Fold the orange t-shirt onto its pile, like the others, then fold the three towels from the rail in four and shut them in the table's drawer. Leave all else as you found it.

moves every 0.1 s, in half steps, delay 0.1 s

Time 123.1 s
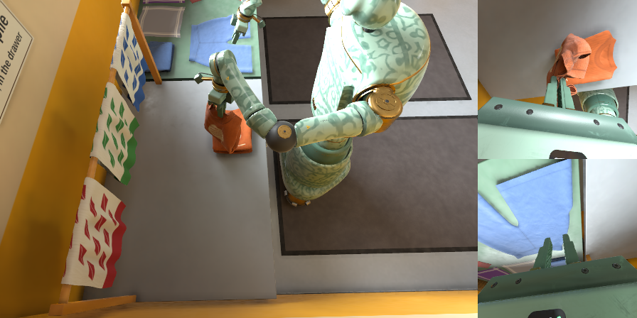C566 R490740514466594501498500400022e559672562 L481719396492598479543522587005e528678350

L515500496495468502500
L516500498495470502500
L516502498495470502500e499480506
L514502497495472502500
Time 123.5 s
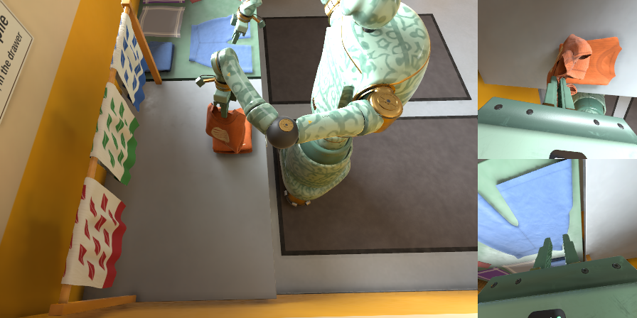C566 R490740514466594501498500400022e559672562 L485719395496596474522526594005e528673350

L513502499495474502500
L513500499497476503500
L512500499497480503500
L510502498497482501500
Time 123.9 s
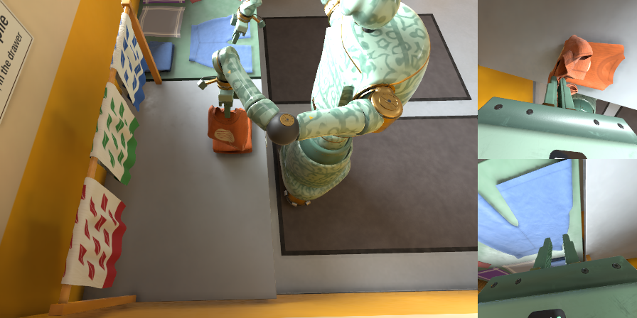C566 R490740514466594501498500400022e559672562 L487719395499596470504530595005e528670351

L508502497497484501500
hold
hold
hold
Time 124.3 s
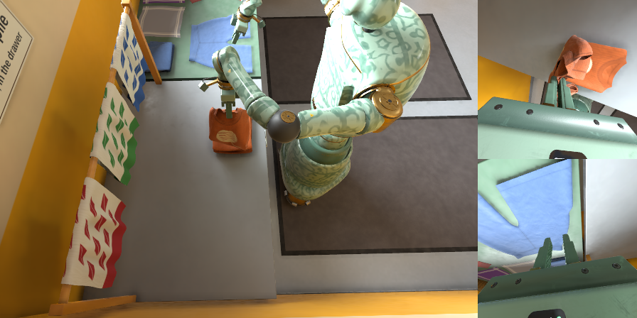C566 R490740514466594501498500400022e559672562 L488719394501595469498531595005e529668352

hold
hold
hold
hold
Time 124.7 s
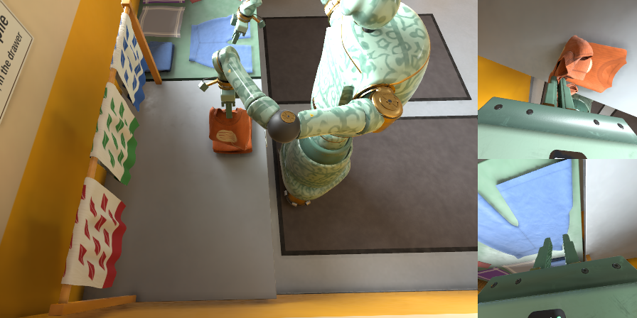C566 R490740514466594501498500400022e559672562 L488719394501595469498531595005e529668352

hold
hold
hold
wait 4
L497510503497498501500
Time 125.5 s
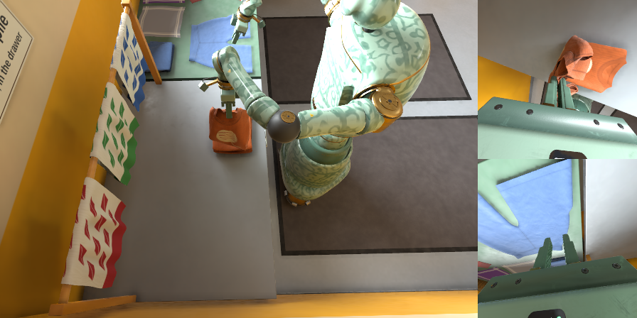C566 R490740514466594501498500400022e559672562 L488719394501595469498531595005e529668352

L493518506
L493524510497500501500
L496524514496500500500
L498522519496500500500
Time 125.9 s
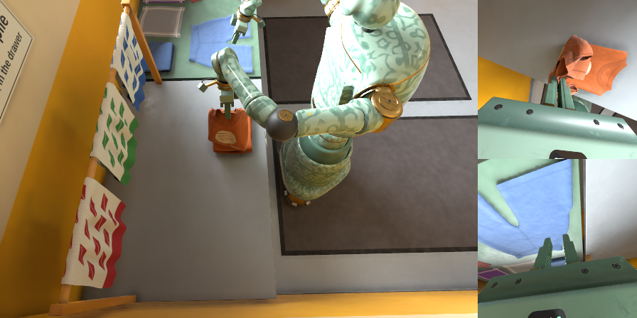C566 R490740514466594501498500400022e559672562 L487724396501594467497533594005e527671355

L500520524496500500500
L502522531493500501500
L503522538493500501500
L504522541493500501500
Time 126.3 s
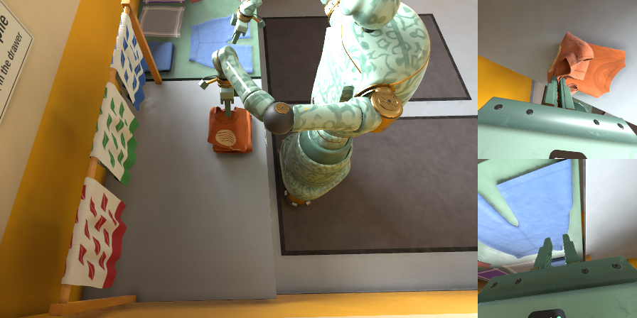C566 R490740514466594501498500400022e559672562 L487728403501593462497538593005e526672364

L502524540493500501500e495512550
L500528539496500500500e496520549
L501530538496500500500
L502532536
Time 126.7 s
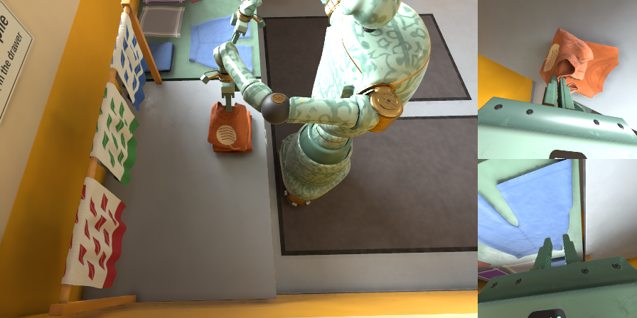C566 R490740514466594501498500400022e559672562 L487734413501591458497542591005e525677374

L502534536497500501500
L503536534
L502536531497500501500
L501534527
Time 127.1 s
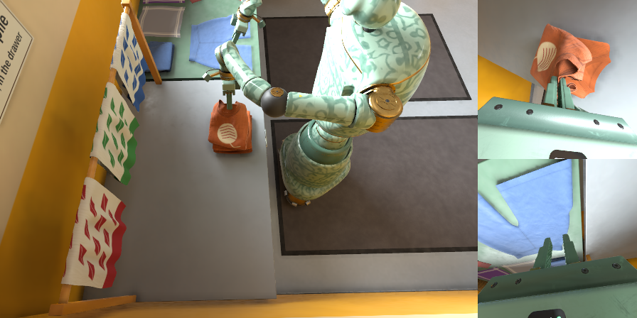C566 R490740514466594501498500400022e559672562 L487741419501590457497543590005e526682383

L502534525
L502532520502500501500
L501532518504500502500
L500530515
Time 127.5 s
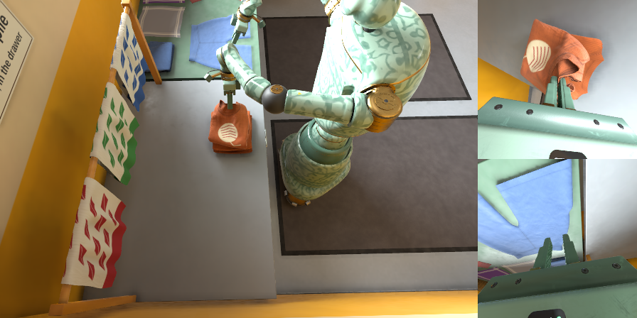C566 R490740514466594501498500400022e559672562 L487748424501590457497543590005e527687388

L501530513503502499500
L500526511503500499500
L500522509502500501500
L500514504
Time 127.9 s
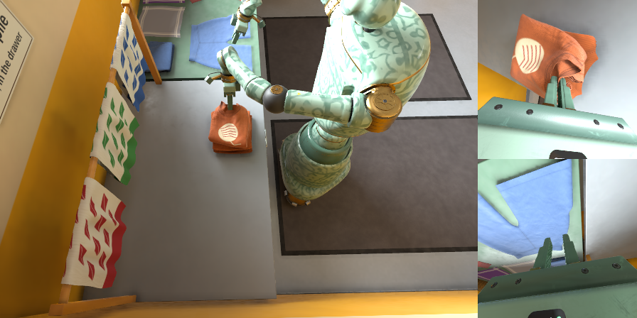C566 R490740514466594501498500400022e559672562 L487753426501591459497541591005e528691391

hold
hold
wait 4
L501506503502500501500
L502512505
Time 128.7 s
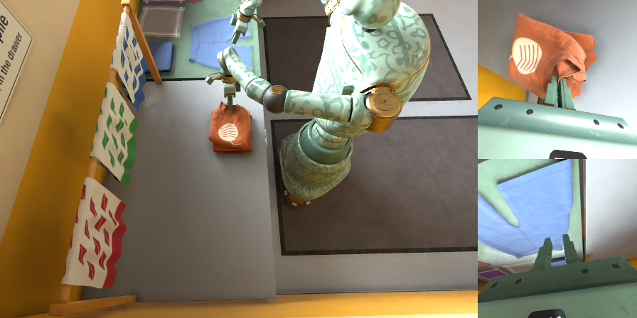C566 R490740514466594501498500400022e559672562 L487754426501591459497541591005e528691391

L501516507503500499500
L499518506504500500500
L499520506
L500522504504500500500
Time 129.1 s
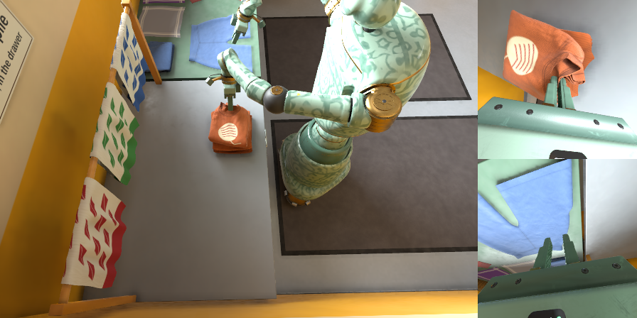C566 R490740514466594501498500400022e559672562 L487757428501592461497539592005e529693392

L501522503504500500500
L500522500504500500500
L500522500504500500500
L500520500504500502500
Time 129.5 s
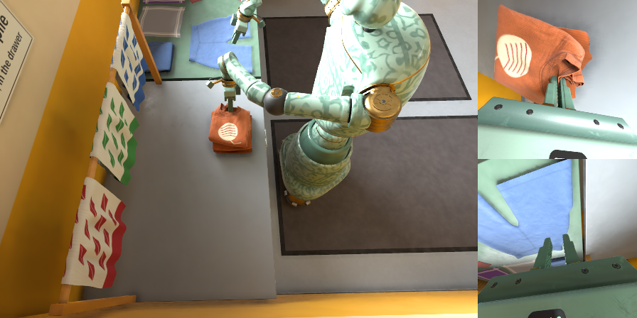C566 R490740514466594501498500400022e559672562 L487761428502593464498536593005e529696392

L500516500504500502500
L501514498
L501510498
hold
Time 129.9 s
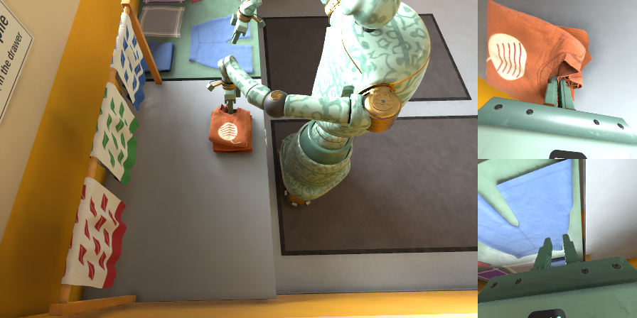C566 R490740514466594501498500400022e559672562 L488764428501594466498534594005e530697391

hold
hold
hold
L502500501504500500510
L501498503509500500511
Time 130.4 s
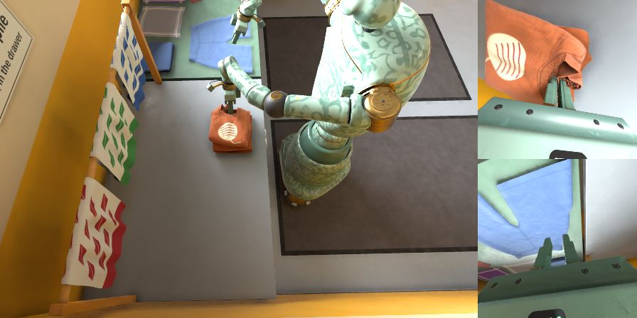C566 R490740514466594501498500400022e559672562 L488764428501594467498533594015e529697390

L500498504511500500500
L499498506510500502509
L499500508511500500500
L500500509513500499510
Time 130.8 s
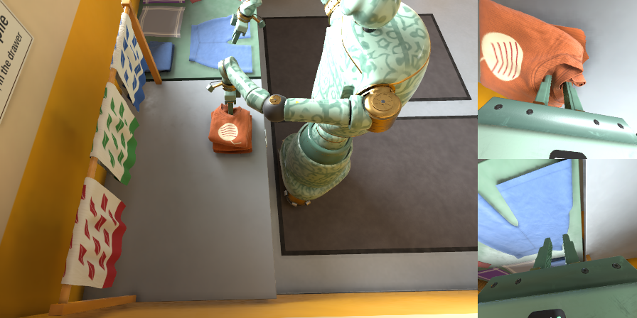C566 R490740514466594501498500400022e559672562 L487763430501597474497526597025e528697386

L500500509515500500500
L500500511513500501506
L500500515513500501500
L501500518513500501500
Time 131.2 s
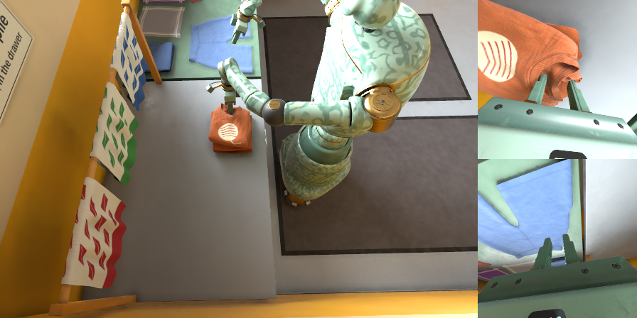C566 R490740514466594501498500400022e559672562 L487763432500599484497516599040e528698383

L499500522511500500500
L500500526511500500500
L501500529511500500500
L500500526511500500500
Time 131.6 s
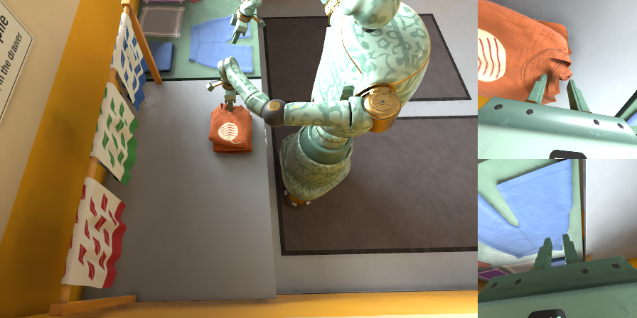C566 R490740514466594501498500400022e559672562 L487763438500600493497508600041e528698383

L500498520508500501500
L501494513507500505500
L502486510504500506500
L501476507503500508500
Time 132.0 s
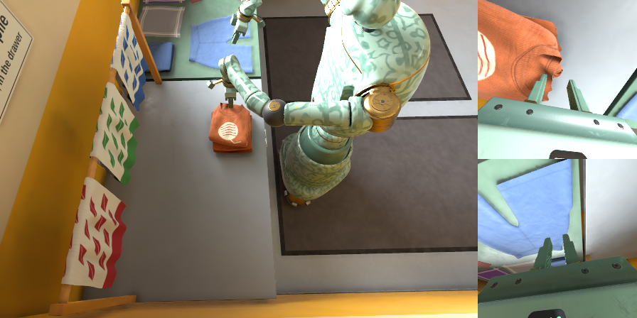C566 R490740514466594501498500400022e559672562 L487760441497600498497502600040e528698383

L504466506503500508500
L505460504503500508500
L505454502503500508500
L507452503501500507500
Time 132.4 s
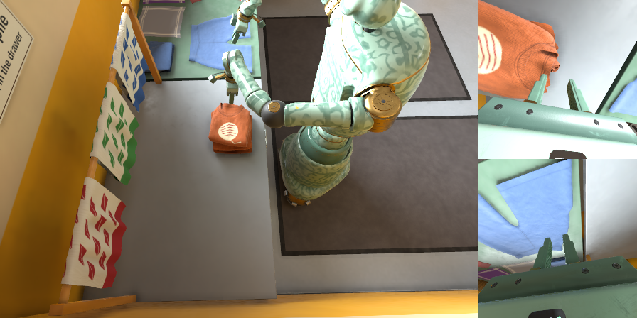C566 R490740514466594501498500400022e559672562 L488752442491600500497500600040e527693379

L504470502
L502492501
hold
hold
R501502494497504497500 L501496494499504502500
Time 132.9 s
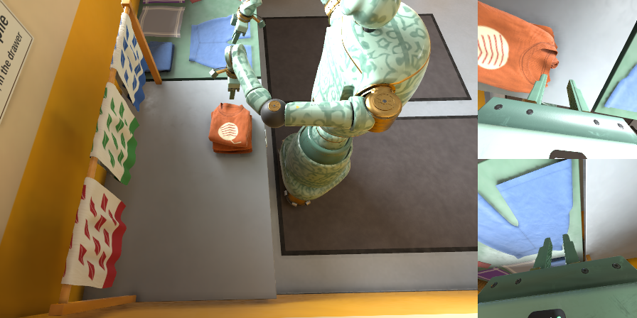C566 R490740514466594501498500400022e559672562 L489748442490599500497500600040e526691378

R499502487496508494500 L501492487498508504500
R499502482494510493500 L499490482498510505500
R497502481492512492500 L498490480497510507500
R497502481492512492500 L500488480497510507500
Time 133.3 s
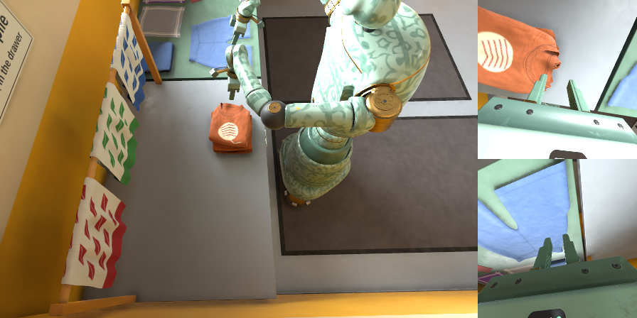C566 R490740511470595499492497400022e556671560 L488746439486599499503501600040e526690374

R497502481493512490500 L499486478497510507500
R496502479491514490500 L498486475497512507500
R497502477490516489500 L498486475497512507500
R497504477490516489500 L498484475497512507500
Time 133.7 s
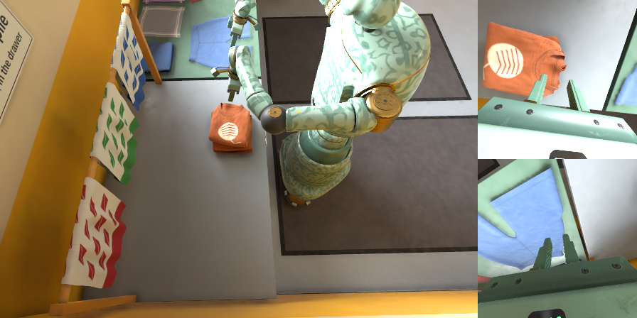C566 R489740507477597496482492402022e551670557 L488742435481598498511504599040e526688368

R497504477490516489500 L498482475494514508500
R497504472490516487500 L497482472494514508500
R497504472490518487500 L498482471496514509500
R497504472489518486500 L496480470496516509500e504494467
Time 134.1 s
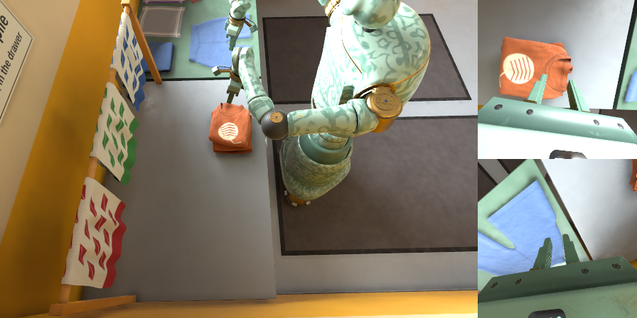C566 R488741502485599491468487406022e546670554 L487738429474597497521508598040e526686361

R498506471489518486500 L496480470494516508500
R496506470489520486500 L496480470493516510500
R497508468489520486500 L494478469495518511500
R498508469487520485500 L495478467495518511500
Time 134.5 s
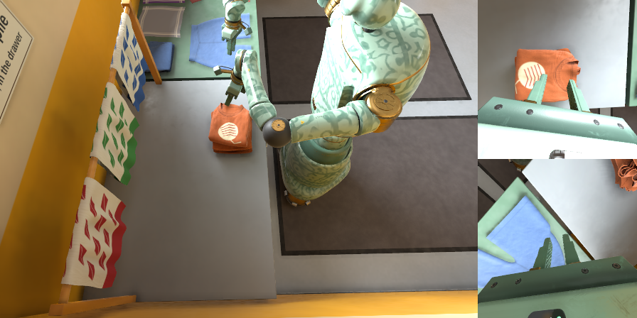C566 R487742495494599485453484413022e542671550 L486733422466594498532514594040e527685354

R497506466487520485500 L495478467493518510500
R497508468487522485500 L494478469493518512500
R497508466488522484500 L494478469490516513500
R497508466488522484500 L493476466485516515500
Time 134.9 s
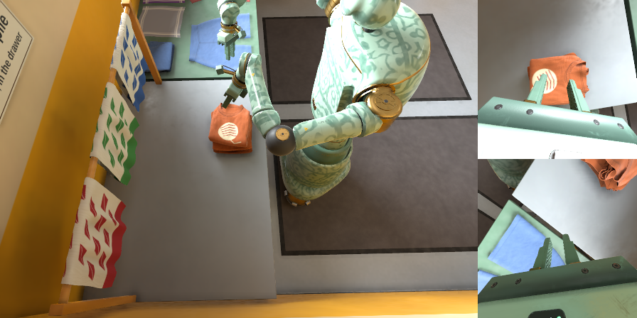C566 R486743488502597475438482424022e538674547 L484728415458591499543521588040e529683347

R497508466487522485500 L491476466481516518503
R499510467485522485500 L492476468479516519500
R498510464485522485503 L492476468479516519500
R498510464486520487500 L489476469479518519500
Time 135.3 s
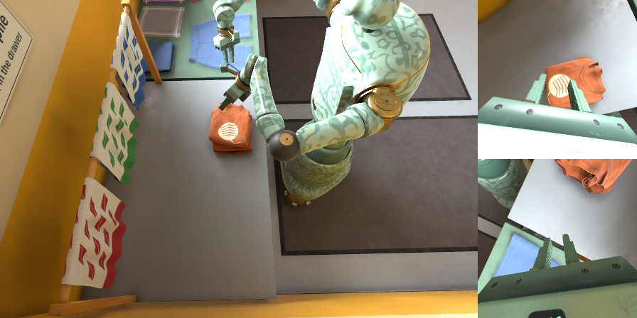C566 R485745481509593465424483437022e535678544 L483722408445583492549539578043e531681342

R498510464485518489506 L488478467479518519500
R500510465483516488500 L489478469479516517500
R499512467483516488500 L489476469479516517500
R499514467484518491500 L489476469479516517500
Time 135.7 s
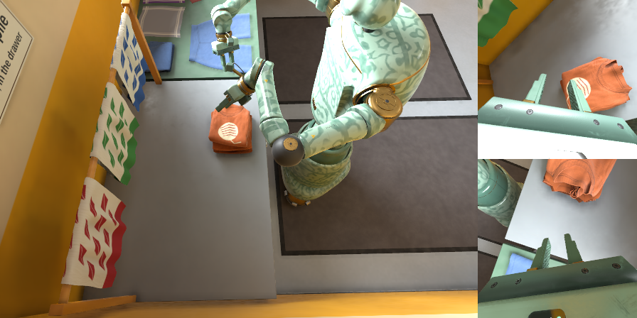C566 R485747473512588453415484449028e533682542 L480717401433573488552557564043e533679337

R500514465484518491505e499514497 L489478471479516517503
R499514467484516491500 L489478471481514518500
R498514469484514491500 L488478473481514518500
R498516469485516489500 L488480473481516518500
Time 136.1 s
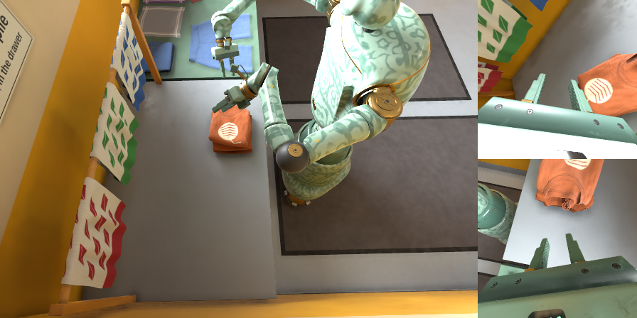C566 R484750466511581442408486463033e532687541 L477712395423562487549572548046e536679331

R498516469487516490504 L486480472481514518500
R500516470486514492500 L487480475482514516500
R502516470486514492500 L488482477483514514500
R501516472486514492500 L488482477485514515500
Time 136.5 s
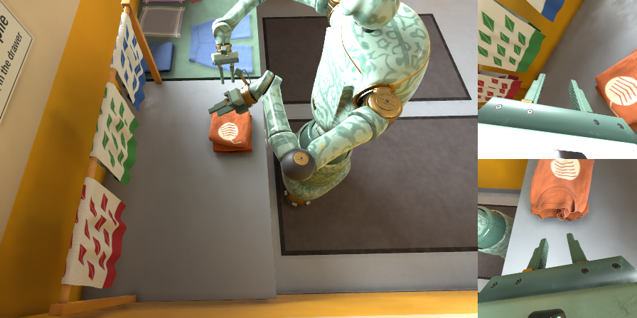C566 R484753458510573432404490476037e532692539 L474706389413548489543585530046e540680326

R499514473488514493504 L488482477485512515503
R500514474488512493500 L490484478485512513500
R500514476488512493500 L489484480485512513500
R501514478490512493500 L488486482486510511500
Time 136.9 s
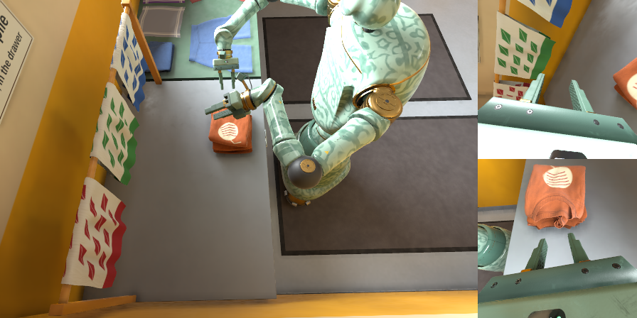C566 R484756453507566426401493485041e532698538 L471703385408539492537591518049e544680320

R501514478492510494503 L490486483488510512500
R501514478492510494500 L492486483488510512500
R500512480492510494500 L491488485489508510500
R501510483491508496500 L493490486490508509500
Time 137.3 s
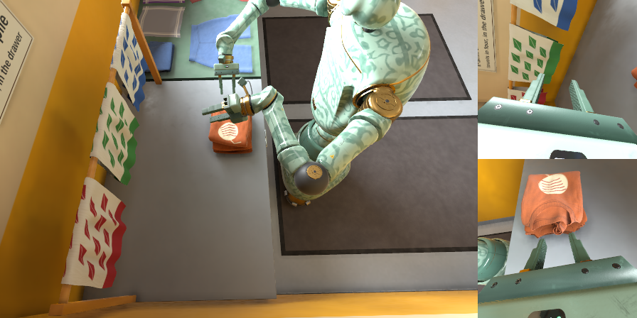C566 R484758448504560420400498494044e533702536 L469699381405529496529595506049e548680316

R502510486493508497500 L494492489490508507500
R501508492 L497494492
R502504496498502499500
hold
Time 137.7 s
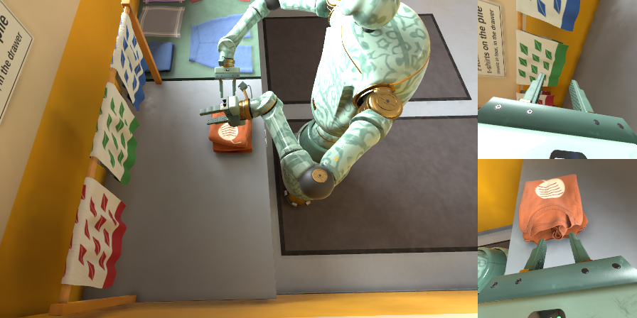C566 R484760446502558418400499497044e533704536 L468698379404526498526596501049e550679315

L502504501499500502500
R500500500
L500502500
R500502500
